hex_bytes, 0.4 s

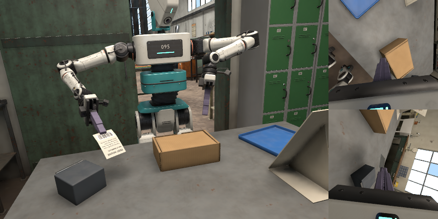R -250 297 767, 49 41 -77, 27 -91 -31, 0. L 171 309 976, -19 91 -37, -8 -39 -92, 0. Base. Camera 460, -2 28 96, 100 6 0

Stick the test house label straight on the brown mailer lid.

9568288347FF77E83BFFF7ED8A88437F87FC858FFF800800800
